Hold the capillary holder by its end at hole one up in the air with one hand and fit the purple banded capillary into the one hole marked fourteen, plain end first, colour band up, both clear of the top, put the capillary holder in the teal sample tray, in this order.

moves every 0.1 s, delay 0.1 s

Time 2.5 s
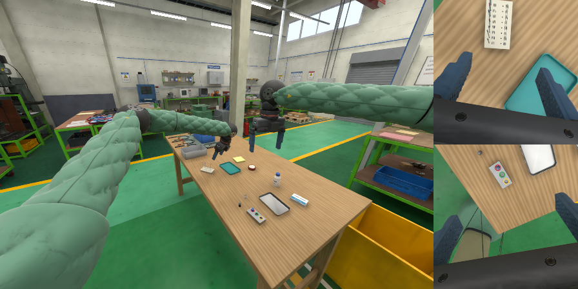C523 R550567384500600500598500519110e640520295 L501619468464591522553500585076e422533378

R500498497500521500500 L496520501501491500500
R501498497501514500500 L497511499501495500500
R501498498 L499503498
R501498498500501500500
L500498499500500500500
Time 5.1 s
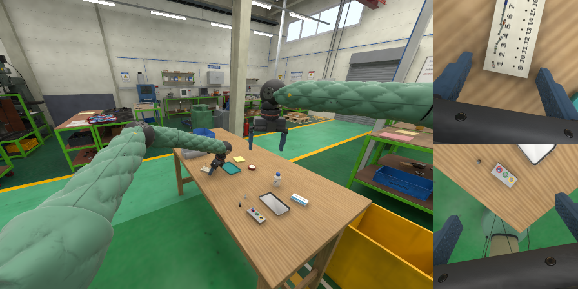C523 R550566384500600500600500492110e640517294 L493647469462591518543500590073e423549381

hold
hold
hold
hold
R500500503500501500500 L500490498e510502502
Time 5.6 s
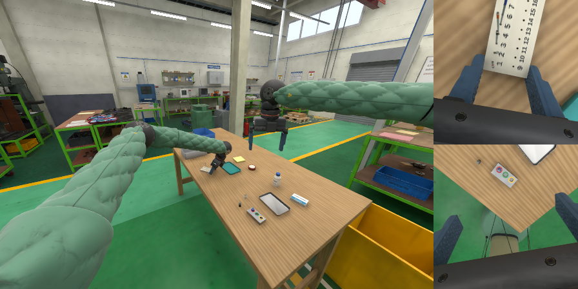C523 R550566384500600500600500492110e640517294 L493647469462591518543500590049e423549381

R500501507501503500500 L501480498e509496501
R500502508501503500500 L502470497500502500500e506492500
R500501509501503500500 L503465495501505500500e502490499
R499503513501504500500 L505469492501511501500e498491498
R499504518501505499500 L507479488501516501500e497495499
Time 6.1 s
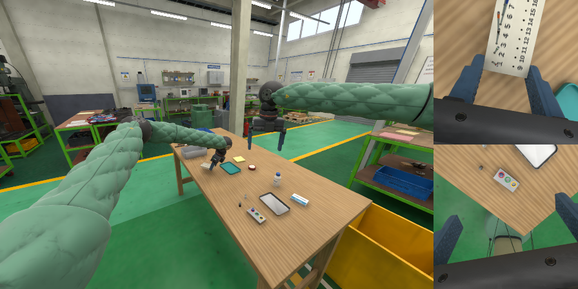C523 R550567388500600500599500488110e638518296 L493637468463591520546499589049e421543380

R499505520501505499500 L509488487501518501500e496496498
R499505521501505500500 L510492487501518500500e496497498
R499505522502506500500 L510492487501519500500
R499506523502507499500 L510492486501519500500
R498506523502507499500 L510492486502518500500
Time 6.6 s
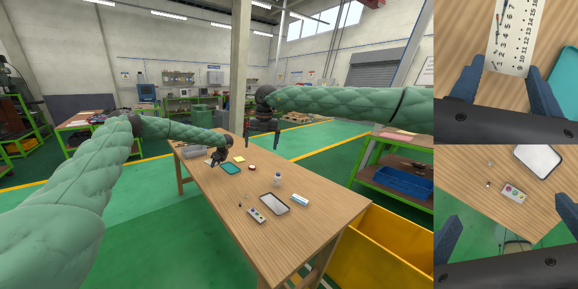C523 R549571399501600502598499478110e632519302 L498631462471590533572498569049e413537377

R498507524502507500500 L510492485502519500500
R499506524502506500500 L510493486501519500500e495501499
R499506524502506499500 L511493486501519500500e496500499
R500505524502507499500 L510493486502518500500e496501499
R499506524502507500500 L510493485502519501500e494502498
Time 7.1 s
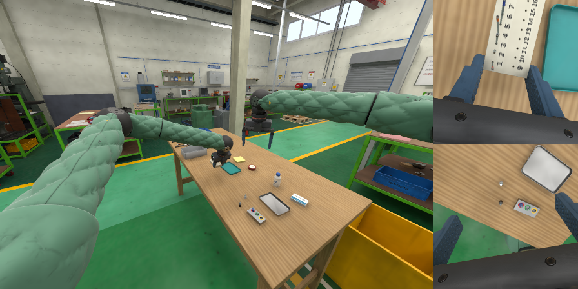C523 R548575413503600504594499466110e624522308 L503628455484589543592497540049e406535374

R499506525502507500500 L511492485501519501500e495504499
R499506524502506499460 L510493485501518500500e495503499
R499506524502506499460 L510493485501519500500
R499506523502507499460 L511492485502519500500
R498506523502507500460 L511492485502518500500
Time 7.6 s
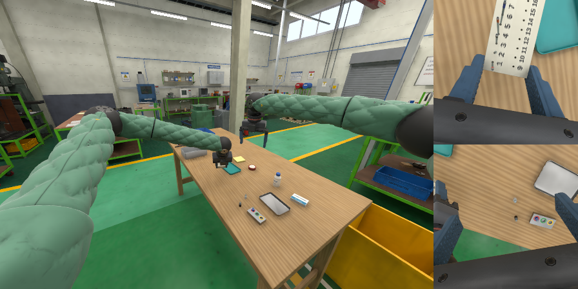C523 R548579427504600506589499455100e613525315 L509625448500588548600497505049e399534371

R498506524502507500460 L511493484501519500500
R499506524502507499460 L511493484501519500500e496502499
R498507523502507499460 L510493484501519500500e497501499
R495508518502507499479 L510492484502518500500e496503499
R492509513502508499500 L511492484502519500500e495505499
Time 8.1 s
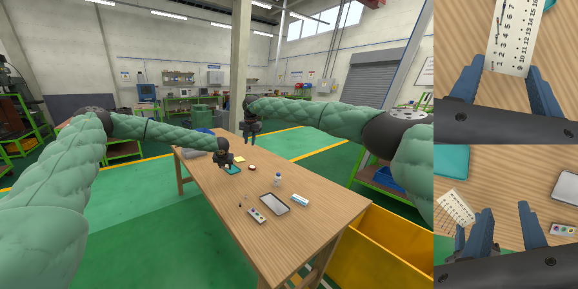C523 R547583441506600508582500443022e601530322 L514622440517586547596498471049e393534369

R490508511501509500500 L511492484501519500500e498504500
R490509510501509500500 L511493483501519500500e498504500
R487510502501508499500 L510493484501518500500e498504500
R486509493501507499500 L509493484501517500500e500505501
R486507489501506500500 L508494486501515500500e500504501
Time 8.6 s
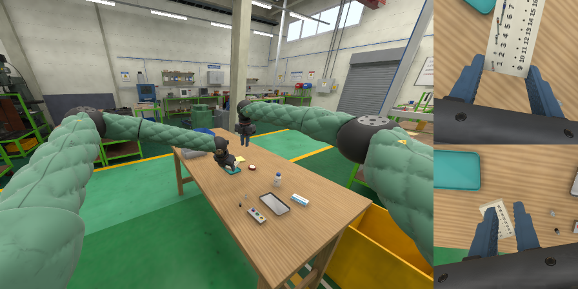C523 R541589447508599508573500431020e591534326 L520619433532585541580499440049e389534367

R487506489501506500500 L507495488501511500500
R490505490500504500500 L505496491501508500500
R492503492500503500500 L504497493501507500500
R495501494
R495501494500502500500 L501498498
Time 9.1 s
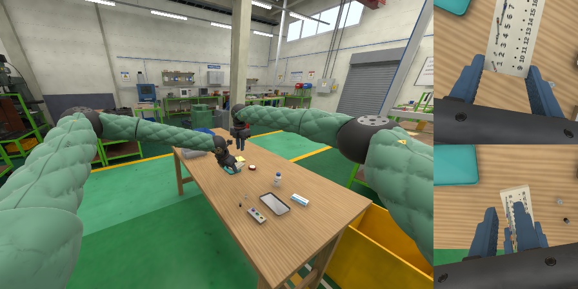C523 R535593443509599508566500425020e591533326 L523617428540585535566500425049e387534366

R497500495
hold
L500498498
hold
hold
hold
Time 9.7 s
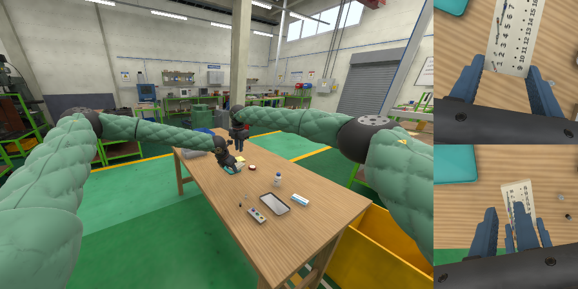C523 R533594441510599508564500423020e592533326 L523617427540585535565500424049e387534366

R500504497502500499500
R499510495503499498500
R501517497502499498500
R503522500501500499492
R503525501
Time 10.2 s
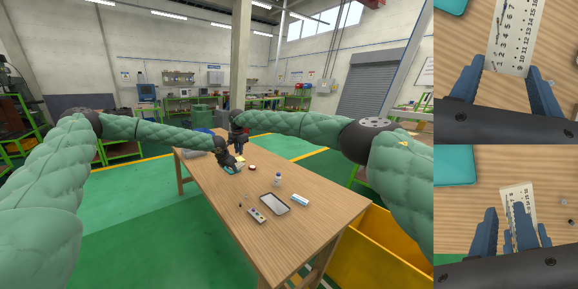C523 R533600441512599511565500424020e593534326 L523617427540585535565500424049e387534366

R503523501
R503519500
R502512499
R501505499
hold
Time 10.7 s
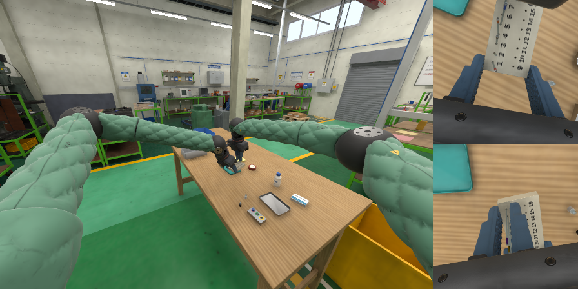C523 R534610442512599511565500424012e593540327 L523617427540585535565500424049e387534366

R501498498
R501499498
hold
hold
R500499498
R500501498
